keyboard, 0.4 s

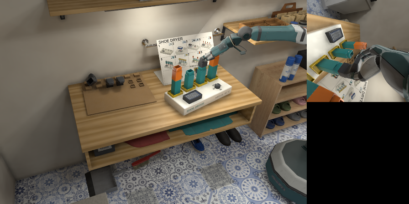R 332 691 1299, -36 75 55, -82 2 -57, 39, tips 15 19 125, 24 73 125, 7 74 125. Base. Camera 1751, 1 62 78, 100 -1 0

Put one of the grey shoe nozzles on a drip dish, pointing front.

> a2 r1 l1 x15 thumb 1 1 -1
